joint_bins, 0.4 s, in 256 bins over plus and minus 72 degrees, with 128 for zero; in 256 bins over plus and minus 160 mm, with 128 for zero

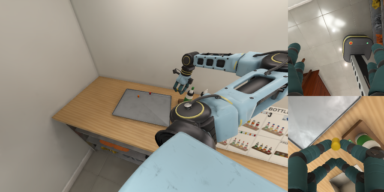R joints 61 132 -79 108 105 -73 85, 188 -607 195, 1 0 -100, -34 -94 0, 9, tips 19 -13 130, 19 12 130, -19 5 130, -19 -6 130. L joints 105 70 -94 103 -83 98 -57, 454 342 265, 0 0 -100, 0 -100 0, 112, tips 19 66 131, 19 -66 131, -19 -66 131, -19 66 131. Torso joints 782. Base. Head -54 44. Camera 99 -67 626, 42 -58 -70, -81 -58 0

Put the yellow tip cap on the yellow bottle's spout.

134 141 125 112 132 117 99 0 128 128 128 128 128 128 128 128 128 128 128 128 128 128 128 128 128 128 128 255 128 128 128 128 128 128 128 128 128 128 128 128 128 128 128 128 128 128
